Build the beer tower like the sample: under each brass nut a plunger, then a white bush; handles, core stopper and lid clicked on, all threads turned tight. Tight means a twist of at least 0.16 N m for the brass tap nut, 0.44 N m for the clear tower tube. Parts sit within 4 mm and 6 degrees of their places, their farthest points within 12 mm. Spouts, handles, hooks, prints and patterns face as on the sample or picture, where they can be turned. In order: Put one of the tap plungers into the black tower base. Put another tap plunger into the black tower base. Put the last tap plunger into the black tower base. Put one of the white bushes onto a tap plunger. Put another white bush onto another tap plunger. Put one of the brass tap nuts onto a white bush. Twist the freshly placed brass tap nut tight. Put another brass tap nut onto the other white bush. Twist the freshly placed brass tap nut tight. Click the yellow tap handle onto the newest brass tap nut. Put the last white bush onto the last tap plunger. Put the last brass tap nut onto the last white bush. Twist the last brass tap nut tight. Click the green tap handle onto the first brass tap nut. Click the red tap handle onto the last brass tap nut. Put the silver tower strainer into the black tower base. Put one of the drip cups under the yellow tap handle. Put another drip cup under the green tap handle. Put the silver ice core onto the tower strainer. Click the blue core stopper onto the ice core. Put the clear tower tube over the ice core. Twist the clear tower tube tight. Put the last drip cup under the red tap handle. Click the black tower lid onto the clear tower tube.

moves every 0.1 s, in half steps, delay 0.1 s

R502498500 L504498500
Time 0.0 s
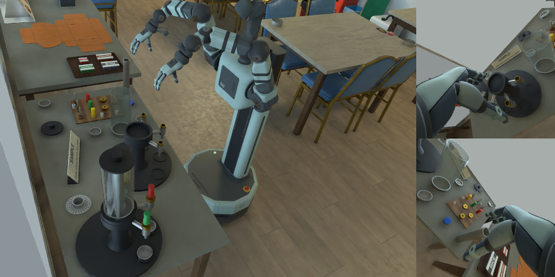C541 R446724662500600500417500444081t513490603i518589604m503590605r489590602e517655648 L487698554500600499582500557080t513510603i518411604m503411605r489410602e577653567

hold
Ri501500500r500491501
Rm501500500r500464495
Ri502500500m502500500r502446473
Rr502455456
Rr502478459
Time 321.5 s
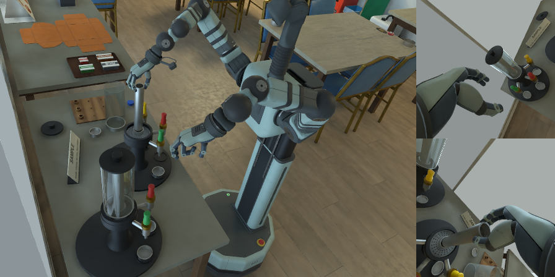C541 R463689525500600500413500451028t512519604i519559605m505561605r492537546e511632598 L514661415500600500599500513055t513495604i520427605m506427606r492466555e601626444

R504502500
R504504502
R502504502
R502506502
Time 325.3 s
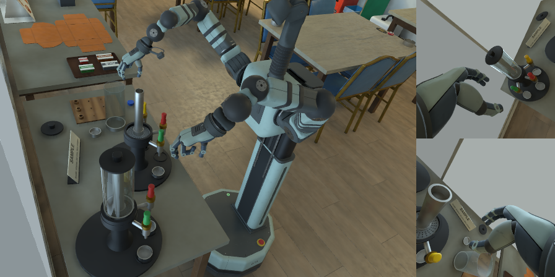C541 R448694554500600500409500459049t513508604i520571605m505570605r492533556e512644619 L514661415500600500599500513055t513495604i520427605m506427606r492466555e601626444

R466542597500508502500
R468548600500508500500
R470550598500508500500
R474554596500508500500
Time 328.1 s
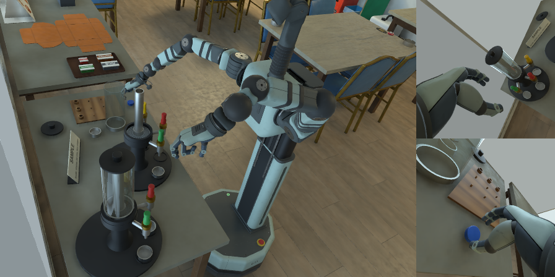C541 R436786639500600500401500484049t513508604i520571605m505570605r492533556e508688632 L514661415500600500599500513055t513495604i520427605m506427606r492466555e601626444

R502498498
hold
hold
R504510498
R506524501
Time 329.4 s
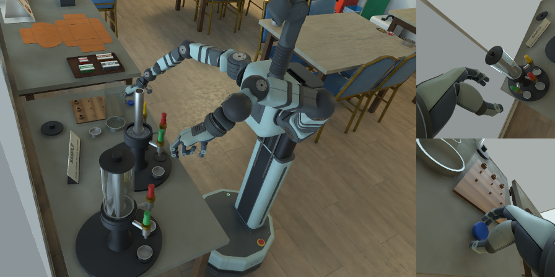C541 R436793639500600500401500484048t513509604i520570605m505570605r492533556e506695628 L514661415500600500599500513055t513495604i520427605m506427606r492466555e601626444

Rt500511500i500489500m500489500
Rt500507500
Rt500503500i500499500m500499500r500500499
Rt501509498i500498499m500498499r500500498
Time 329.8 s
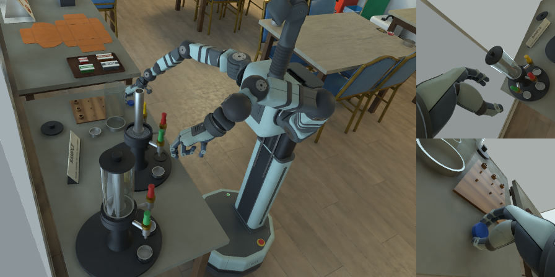C541 R436793639500600500401500484032t513516605i520560605m505561605r492533556e506695628 L514661415500600500599500513055t513495604i520427605m506427606r492466555e601626444

Rt501514497i499496499m500496499r500500497
R502498500m500495498
Rt501514497i499492499m500492498r500500498
Rm500491498r500500498
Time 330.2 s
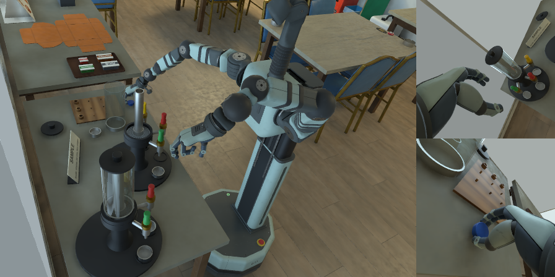C541 R436793639500600500401500484031t513518604i520561605m505563605r492533553e506695628 L514661415500600500599500513055t513495604i520427605m506427606r492466555e601626444

Rt500509498i500494499m500494499r500500498
Rr500500498
R502494498r500500498
R502478498r500500498
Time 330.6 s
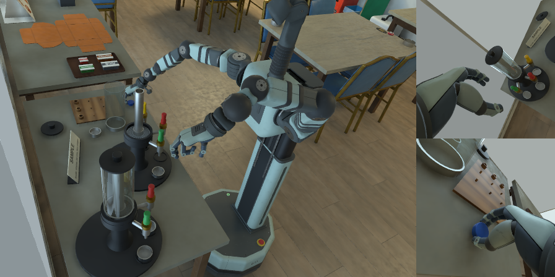C541 R436793639500600500401500484031t513518604i520560605m505562605r492534550e506695628 L514661415500600500599500513055t513495604i520427605m506427606r492466555e601626444

R502456500
R498428498e525444536
R497408490502500500500i499496499r500501499e545448556
R496396480500496500500e557466559
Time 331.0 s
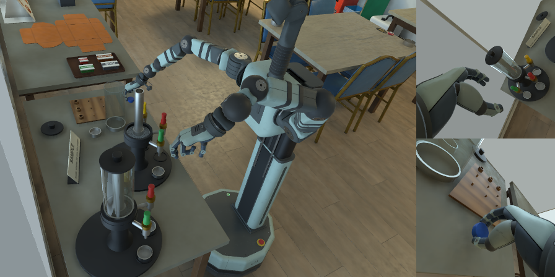C541 R435783638500600500401500484031t513517604i520560605m505562605r492534549e512685636 L514661415500600500599500513055t513495604i520427605m506427606r492466555e601626444

R496398472500494500500
R495394463500494500500t501512498i499495499m500494498r500501499
R496396457502494500500t501514497i499494499m500493498
R496394452500494500500i499493499
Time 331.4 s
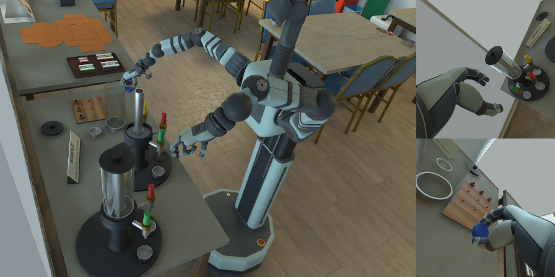C541 R434763632499600500402499480031t513518604i520560605m505562605r492535548e522685644 L514661415500600500599500513055t513495604i520427605m506427606r492466555e601626444

R500398448500494498500r500501499
R501400442500494498500t501510498i500496499m500495498
R503404438500494498500
R506408432500494500500
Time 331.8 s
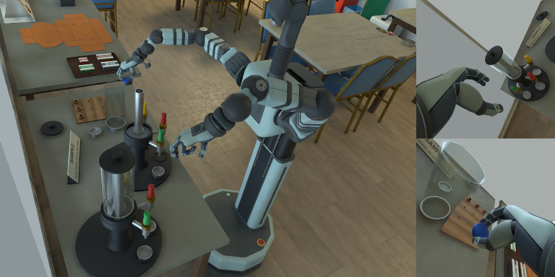C541 R433742620500600500403500476031t513518604i520560605m505562605r492536547e521682644 L514661415500600500599500513055t513495604i520427605m506427606r492466555e601626444

R506408428500494500500m500495499
R510412427500494500500
R512418423500494500500
R517422421500494500500
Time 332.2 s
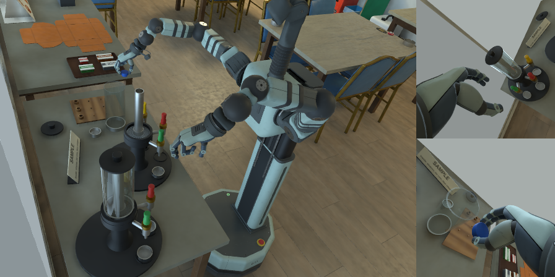C541 R434724605500600500404500472031t513518604i520561605m505562605r492536547e517673640 L514661415500600500599500513055t513495604i520427605m506427606r492466555e601626444

R519424419500494498500
R521426415500492500500
R523430412500492500500
R528434410500492500500
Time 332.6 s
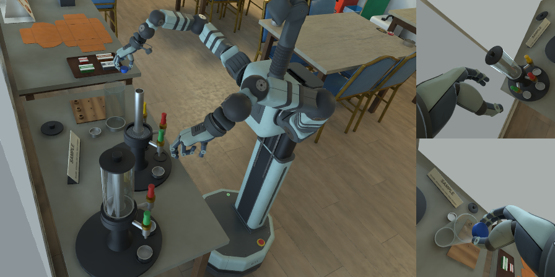C541 R437709588500600500406500467031t513518604i520561605m505562605r492536547e514661633 L514661415500600500599500513055t513495604i520427605m506427606r492466555e601626444

R532438408500494500500
R536442407500492500500e484452452
R536446407498492500500e484456449
R540452405498492498500e487454445
